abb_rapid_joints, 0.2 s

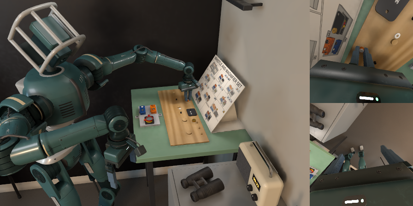R joints 110 43 -97 89 -75 98 -133, 495 -223 260, 0 0 -100, 0 -100 0, 110. L joints 90 74 -114 56 105 -70 -64, 413 638 25, 0 0 -100, -69 -73 0, 13. Torso joints 467. Base. Camera 871 -718 904, -38 75 -54, 90 43 -4
T_ROB_R: MoveAbsJ [110.4,42.8,-96.6,89.2,-75.2,97.5,-133.4], vmax, fine, tool0;
T_ROB_R: g_MoveTo 110.0;
T_ROB_L: MoveAbsJ [89.6,73.7,-114.4,55.8,104.6,-69.7,-63.9], vmax, fine, tool0;
T_ROB_L: g_MoveTo 13.5;
Set_torso [466.6];
Set_base [0.0,0.0,0.0];

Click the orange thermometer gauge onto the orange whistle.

T_ROB_R: MoveAbsJ [110.4,42.9,-96.6,89.3,-75.2,97.5,-133.4], vmax, fine, tool0;
T_ROB_L: MoveAbsJ [91.5,75.0,-114.0,58.0,103.0,-71.2,-62.6], vmax, fine, tool0;
T_ROB_L: g_MoveTo 0.3;
Set_base [0.0,0.2,0.0];
